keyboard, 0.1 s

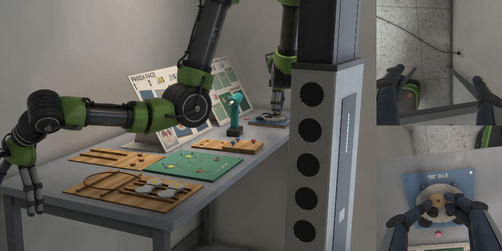R 397 433 2178, 0 100 -1, -46 -1 -89, 22, tips 0 -22 145, 12 17 146, -12 17 146. L -405 428 1103, -17 99 -3, -81 -12 57, 126, tips 0 75 145, 12 -74 147, -12 -74 147. Base. Camera 495, 0 23 97, 100 0 0

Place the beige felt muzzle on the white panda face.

R> f1 s2 k1 q2 l1 x15
